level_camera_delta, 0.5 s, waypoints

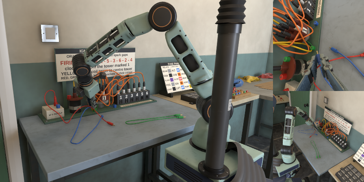R -214 308 999, -1 76 65, 77 42 -47, 11. Base. Camera 387, 0 23 97, 100 -2 0

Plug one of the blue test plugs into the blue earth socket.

R534469530501558563489
